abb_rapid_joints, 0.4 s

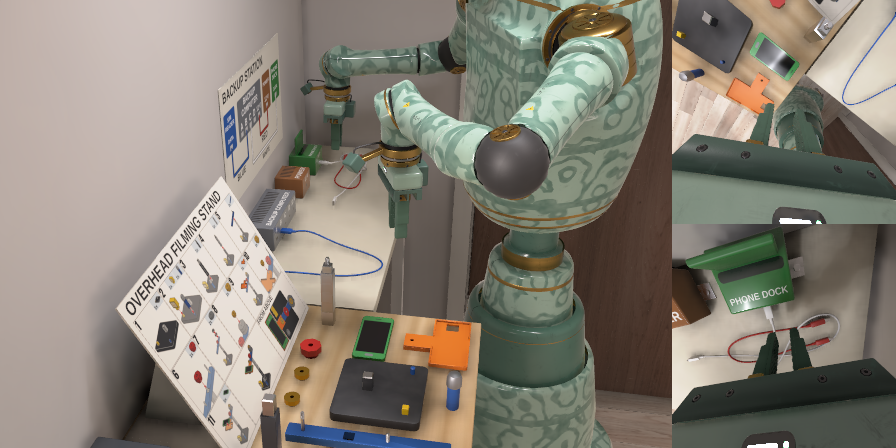R joints -11 48 17 94 84 -106 48, 308 -540 69, 3 0 -100, -38 -92 -1, 18. L joints 78 49 -90 130 106 -105 115, 338 177 207, 0 0 -100, 0 -100 0, 28. Torso joints 383. Base. Camera 656 1329 846, -16 -87 -47, -98 19 -1
T_ROB_R: MoveAbsJ [-11.4,47.7,16.9,94.2,83.6,-106.1,47.9], vmax, fine, tool0;
T_ROB_R: g_MoveTo 17.8;
T_ROB_L: MoveAbsJ [77.9,49.0,-90.1,130.2,106.3,-105.4,115.1], vmax, fine, tool0;
T_ROB_L: g_MoveTo 28.4;
Set_torso [383.4];
Set_base [0.0,0.0,0.0];

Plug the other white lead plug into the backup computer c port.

T_ROB_R: MoveAbsJ [-10.4,46.4,17.5,94.0,83.0,-107.9,47.7], vmax, fine, tool0;
T_ROB_L: MoveAbsJ [77.8,49.0,-90.1,130.2,106.2,-105.4,115.0], vmax, fine, tool0;
Set_base [-0.1,0.0,0.0];
